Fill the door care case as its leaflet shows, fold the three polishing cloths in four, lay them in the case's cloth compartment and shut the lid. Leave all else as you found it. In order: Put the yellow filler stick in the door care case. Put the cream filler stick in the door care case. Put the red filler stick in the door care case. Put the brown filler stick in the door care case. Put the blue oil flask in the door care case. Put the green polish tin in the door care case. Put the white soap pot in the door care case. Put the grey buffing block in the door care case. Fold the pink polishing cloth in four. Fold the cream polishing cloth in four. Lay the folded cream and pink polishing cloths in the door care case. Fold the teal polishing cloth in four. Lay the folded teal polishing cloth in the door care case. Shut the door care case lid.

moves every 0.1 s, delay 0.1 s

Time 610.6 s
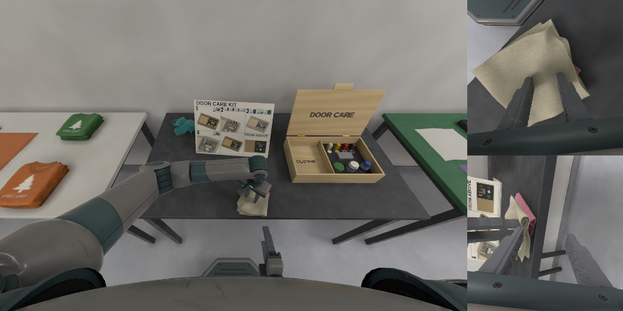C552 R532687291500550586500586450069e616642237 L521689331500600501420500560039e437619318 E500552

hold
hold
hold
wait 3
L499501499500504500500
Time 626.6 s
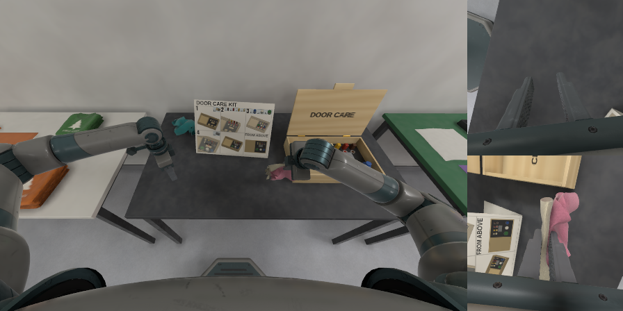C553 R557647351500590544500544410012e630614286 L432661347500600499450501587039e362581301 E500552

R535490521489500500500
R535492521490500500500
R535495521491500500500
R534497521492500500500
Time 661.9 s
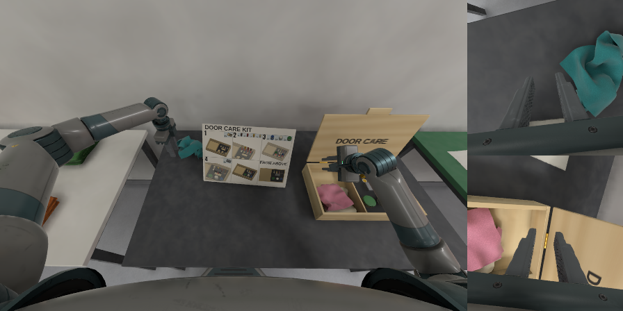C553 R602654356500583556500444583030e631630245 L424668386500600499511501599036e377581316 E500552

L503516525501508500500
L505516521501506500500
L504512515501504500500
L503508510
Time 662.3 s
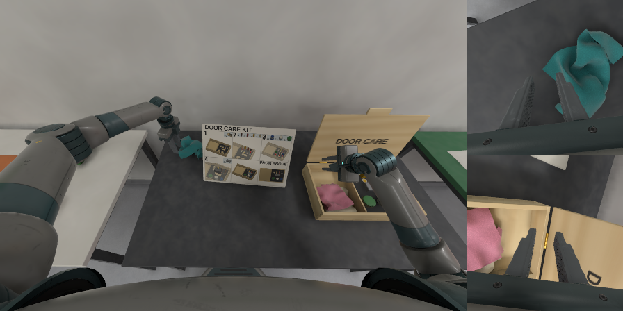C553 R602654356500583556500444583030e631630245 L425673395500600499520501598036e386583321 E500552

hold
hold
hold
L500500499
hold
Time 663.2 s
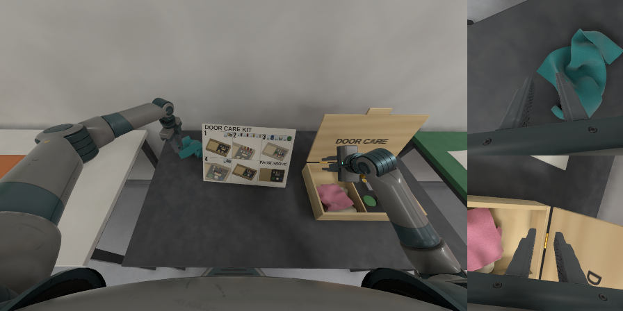C553 R602654356500583556500444583030e631630245 L425676397500600500522500598036e389584323 E500552

L499515496500502500500
L499518496500503500497
L499518496
L499516497
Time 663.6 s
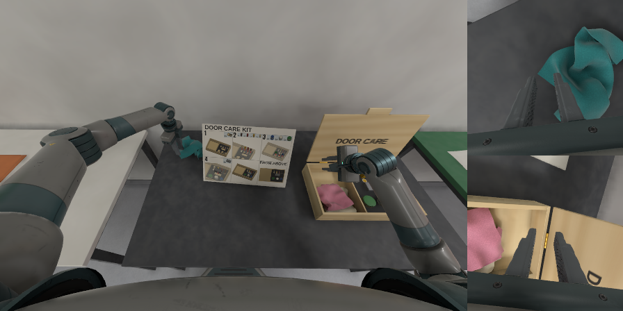C553 R602654356500583556500444583030e631630245 L425681396500600500525500597029e390587322 E500552

L499515498
L499514499
L500513499
L500513499
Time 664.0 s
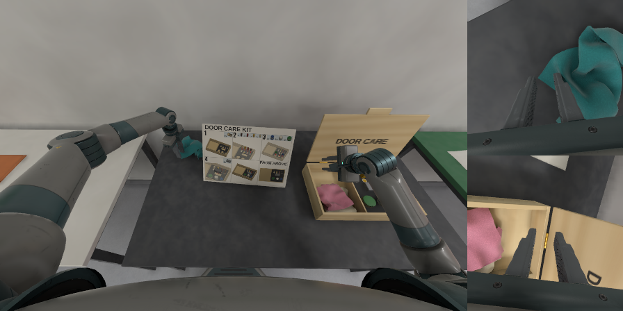C553 R602654356500583556500444583030e631630245 L425687395500600500525500597029e392590322 E500552

L500513499
L500511499
L499508499
hold
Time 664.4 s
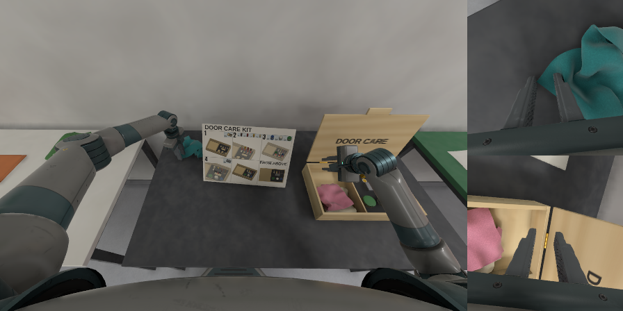C553 R602654356500583556500444583030e631630245 L425691395500600500525500597029e394592322 E500552

L500501499
hold
hold
L499499501
L499499502
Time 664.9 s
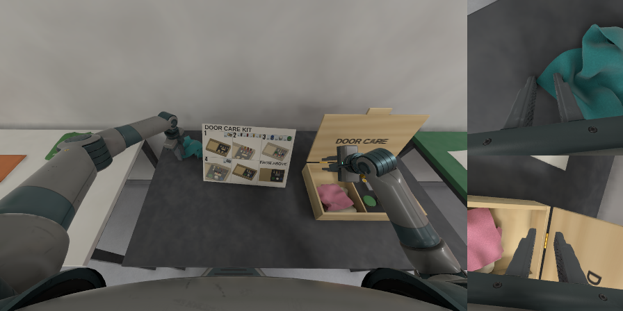C553 R602654356500583556500444583030e631630245 L425692396500600500525500597029e395593322 E500552

L499499502
L500499501
hold
hold
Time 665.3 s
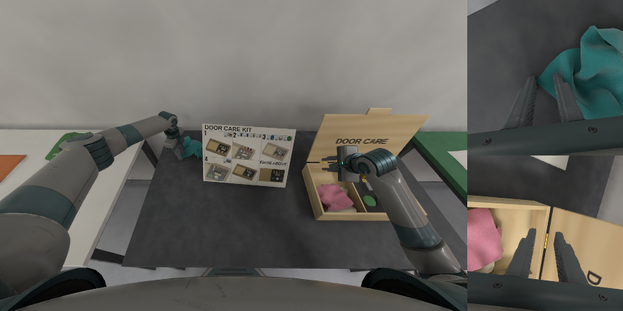C553 R602654356500583556500444583030e631630245 L425692396500600500525500597029e396593322 E500552

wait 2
L500500499
L500502499
L500503499
L499504499
L499504498
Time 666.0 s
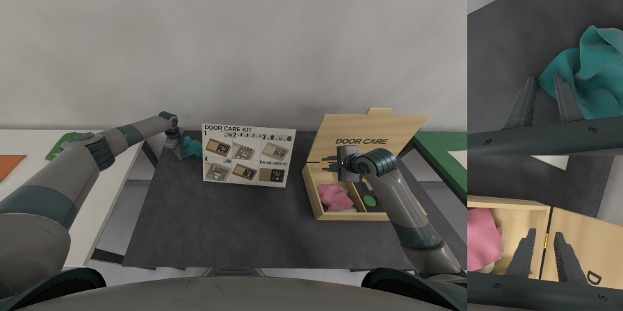C553 R602654356500583556500444583030e631630245 L425692397500600500525500597029e396593323 E500552

L499504498500500500496
L499503498
hold
hold
L499503497500500500497
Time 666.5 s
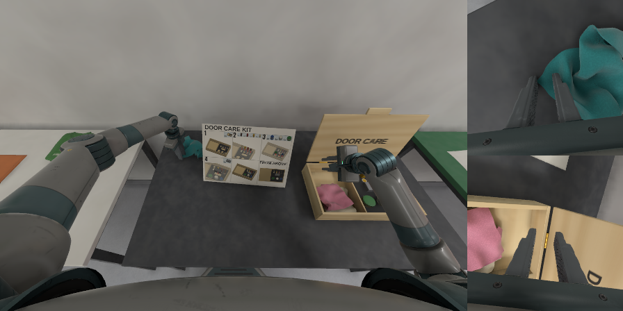C553 R602654356500583556500444583030e631630246 L425692397500600500525500597025e396594323 E500552

hold
L498503497499500500496
hold
L498503496499500501497
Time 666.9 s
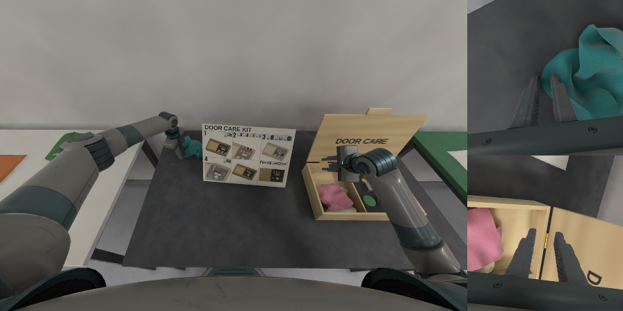C553 R602654356500583556500444583030e631630246 L425692397500600501526499597018e396594323 E500552

hold
L498502496500500500496
L498503496
L499503496499500500497
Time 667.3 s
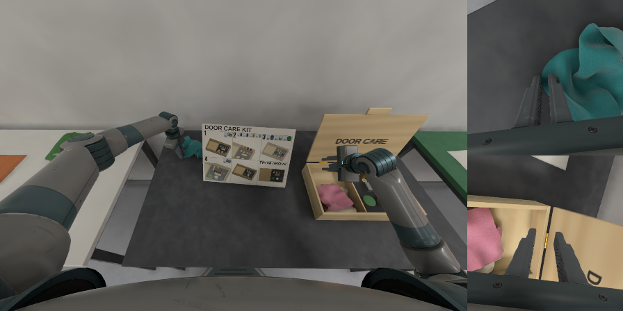C553 R602654356500583556500444583030e631630246 L425692397500600501526500597012e396594322 E500552

L499503496
L499503496499500500497
hold
hold
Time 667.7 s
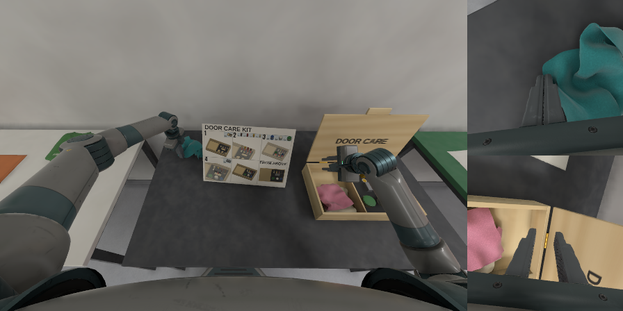C553 R602654356500583556500444583030e631630246 L425692397500600500526500597000e396594322 E500552

hold
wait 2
L499498498500500500506
L499495497500500501513
L499491498
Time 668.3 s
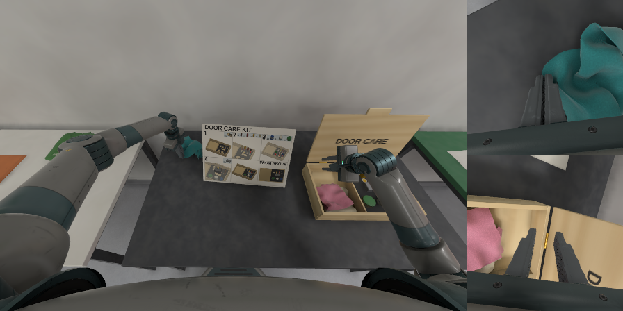C553 R602654356500583556500444583030e631630245 L425692396500600500525500597013e395594322 E500552

L500487499500500500518
L500486500
L500487501499500500511
L499490501
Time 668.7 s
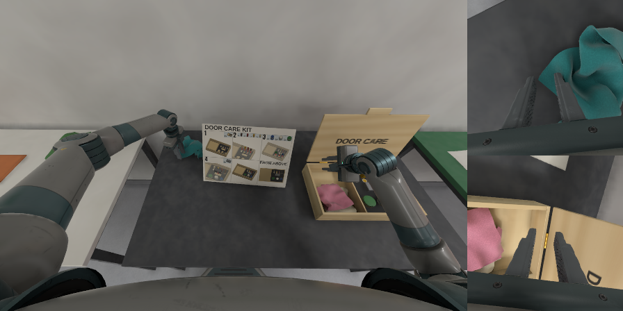C553 R602654356500583556500444583030e631630245 L425689396500600500526500597042e394592322 E500552

L500492501
hold
hold
hold
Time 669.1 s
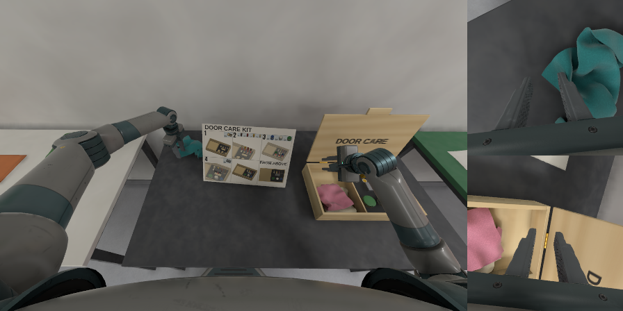C553 R602654356500583556500444583030e631630245 L425686397499600499526501597042e394591323 E500552

hold
hold
L499499499
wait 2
L498502498
L498505497501500500500
L498509497
L499510496
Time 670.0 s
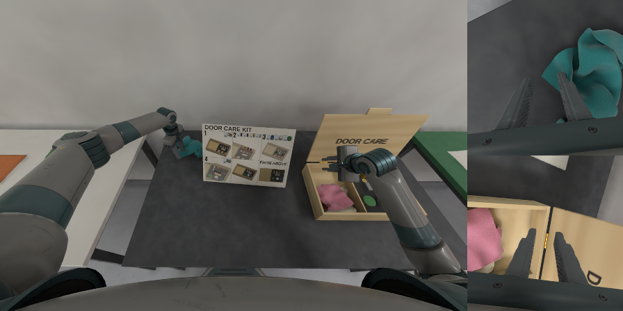C553 R602654356500583556500444583030e631630245 L425687396499600500526500597042e394591322 E500552

L499510497501500499500
L499508497
L499505498
hold
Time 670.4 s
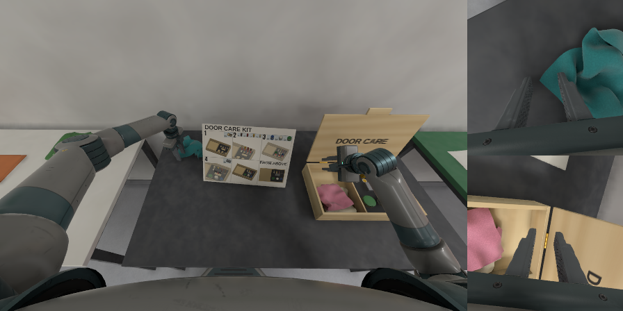C553 R602654356500583556500444583030e631630245 L424691396500600500526500597042e394593321 E500552

hold
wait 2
L500500499
hold
L500501499
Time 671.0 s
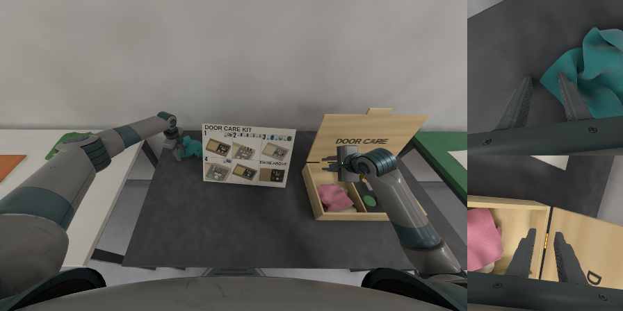C553 R602654356500583556500444583030e631630245 L424692396500600501526499597042e394593321 E500552

L499501498
L499501495
L498501491
L497501488
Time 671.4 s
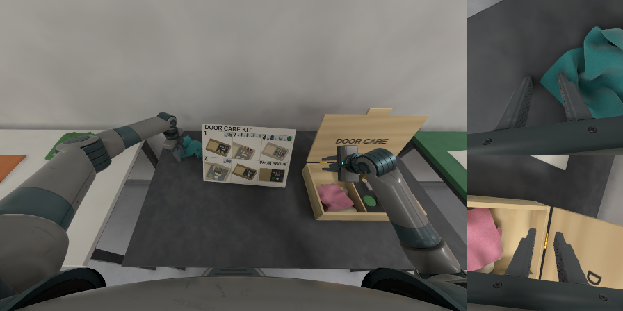C553 R602654356500583556500444583030e631630245 L424692395500600501526499597042e394594321 E500552

L497501487
L498501487
L498502487
L497501487
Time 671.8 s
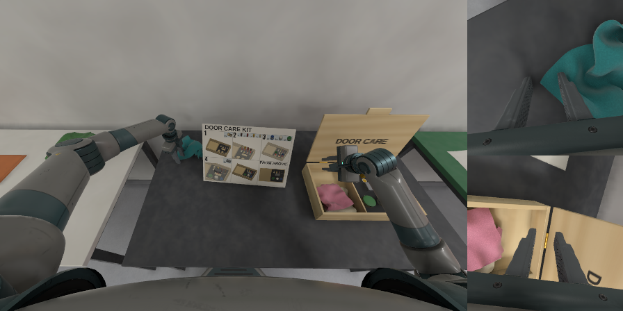C553 R602654356500583556500444583030e631630245 L424692392500600501526499597042e390594319 E500552

L497501487
L497501487
L497501487
L498501490
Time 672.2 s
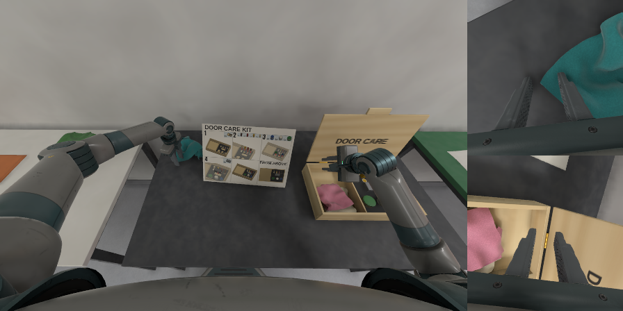C553 R602654356500583556500444583030e631630245 L423692388500600501526499597042e386594317 E500552

hold
hold
hold
L500499499500500500500
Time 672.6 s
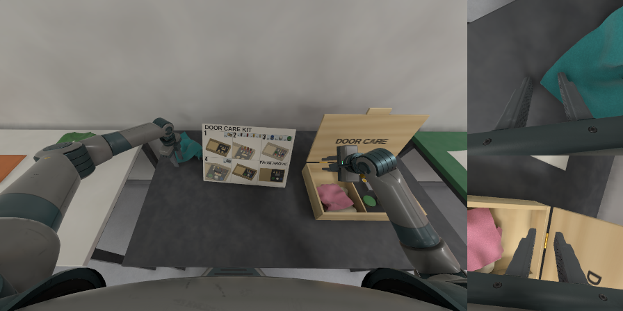C553 R602654356500583556500444583030e631630245 L423692386500600501526499597042e384594315 E500552

L499496498
L499493498499499500500
L499488498498499500500
L500485498
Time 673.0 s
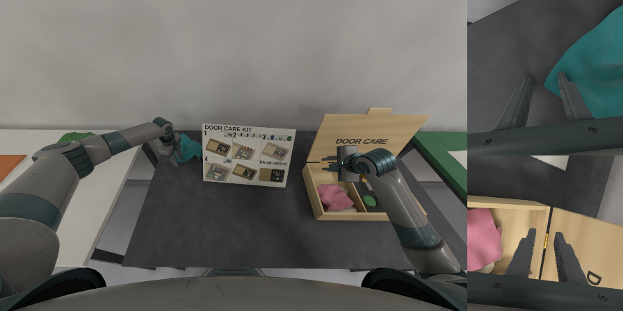C553 R602654356500583556500444583030e631630245 L422691386500600501525499597042e384594315 E500552

L499485499
L499487499499500501500
L499491499
hold
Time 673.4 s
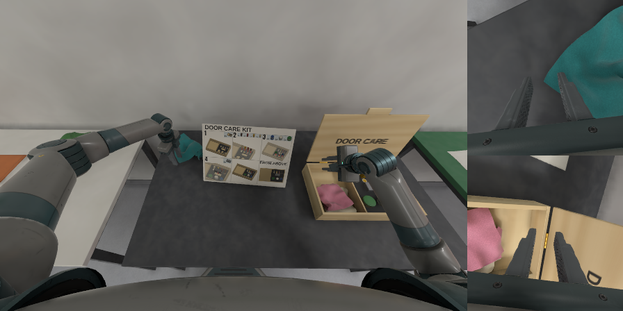C553 R602654356500583556500444583030e631630245 L422687386500600499525501597042e383592316 E500552

hold
hold
L502499504500499500500
L505500510501498499503
L508500516501498499500
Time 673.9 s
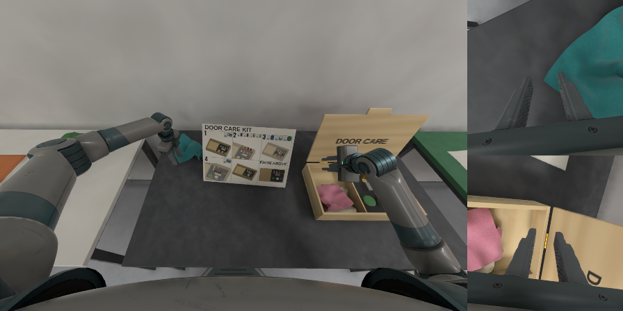C553 R602654356500583556500444583030e631630245 L422686386499600499525501597042e383591316 E500552

L509502518501498499500
L507506515501498500500
L504510509
L501512503
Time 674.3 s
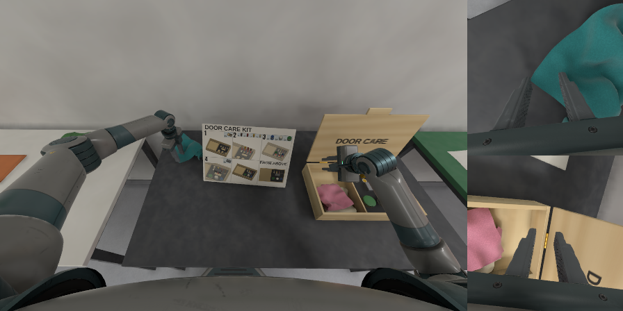C553 R602654356500583556500444583030e631630245 L425687392500600500522500598045e389592319 E500552

L500510500
L500506500
hold
L500500499500500500497
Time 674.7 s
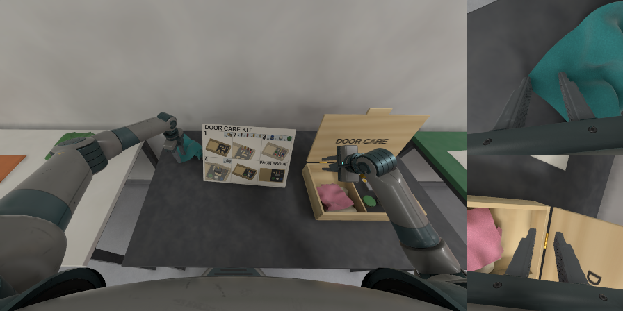C553 R602654356500583556500444583030e631630245 L425691393500600500522500598045e392594320 E500552

hold
hold
hold
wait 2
L500500499500500500503
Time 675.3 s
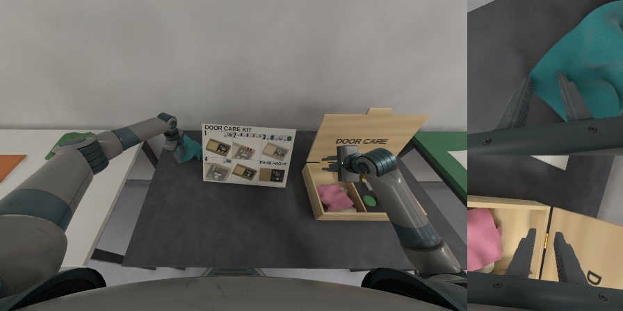C553 R602654356500583556500444583030e631630245 L425691393500600500522500598042e392594320 E500552

L500501499
L500503499500500500497
L500503499
L499503499
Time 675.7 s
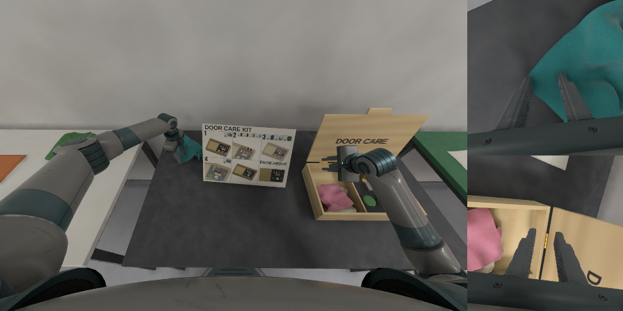C553 R602654356500583556500444583030e631630245 L425692393500600500522500598042e392595320 E500552

L499504499
L499504499501500500495
L499503499
hold
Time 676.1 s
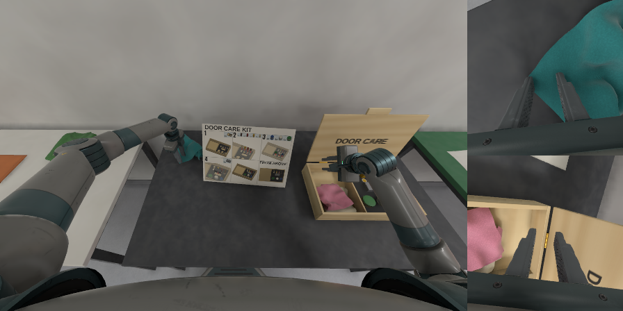C552 R602654356500583556500444583030e631630246 L425692393500600500522500598037e393595320 E500552

hold
L499503499500500500497
hold
L499502499
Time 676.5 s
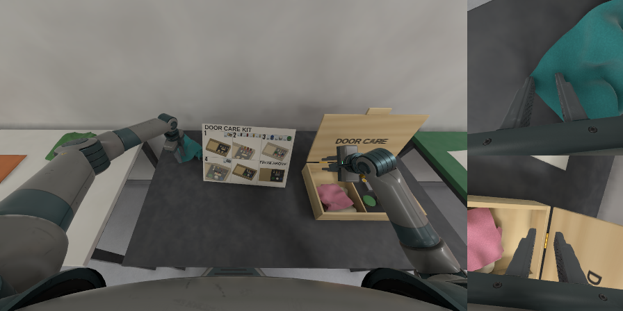C552 R602654356500583556500444583030e631630246 L425692393500600500522500598034e393595320 E500552

hold
L499502499500500500495
hold
hold
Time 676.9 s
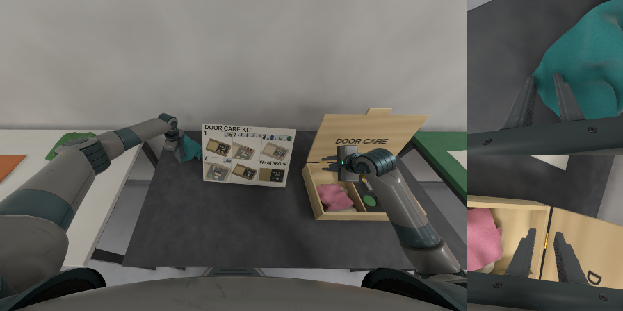C553 R602654356500583556500444583030e631630246 L425692393500600500522500598030e393595320 E500552

hold
L499503499501500500497
hold
L499503498
hold
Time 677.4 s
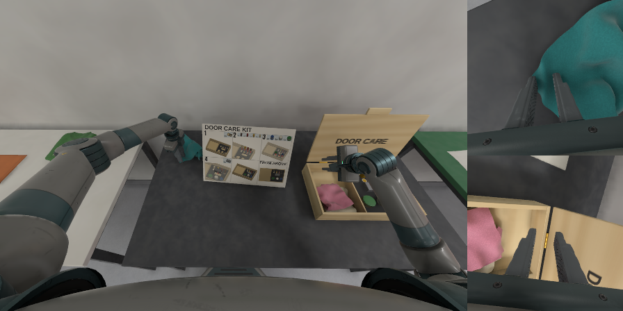C553 R602654356500583556500444583030e631630246 L425692393500600500522500598027e393595320 E500552

L499502498500500500496
hold
L499503499
hold
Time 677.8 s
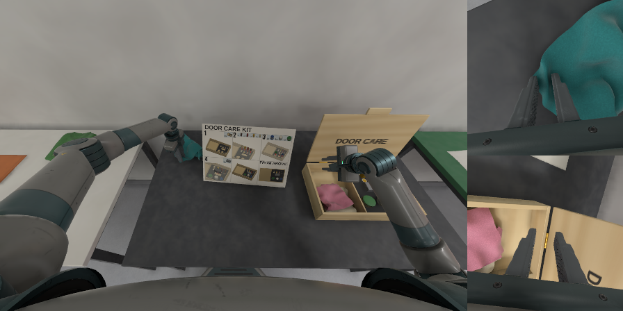C553 R602654356500583556500444583030e631630246 L425692393500600500522500598023e393595320 E500552

L499503498500500500496
hold
hold
hold
L499502498500500500496
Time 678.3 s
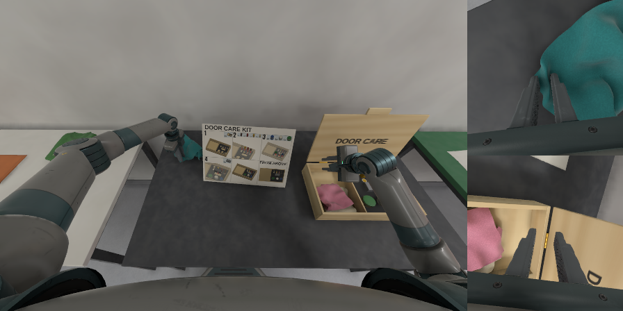C553 R602654356500583556500444583030e631630246 L425692393500600500522500598019e393595320 E500552

hold
L499503499
hold
L499503499501500500496
hold
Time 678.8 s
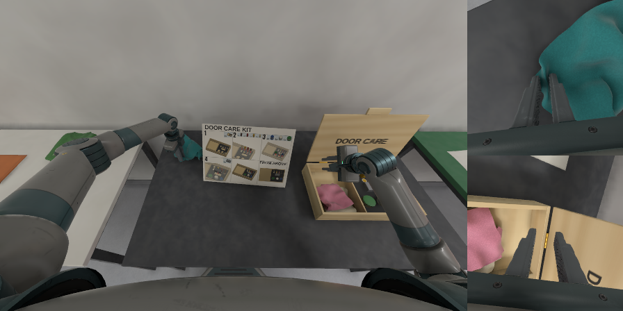C552 R602654356500583556500444583030e631630246 L425692393500600500522500598011e393595320 E500552

L499502498
hold
L499503498500500499497
L499503498500500499497
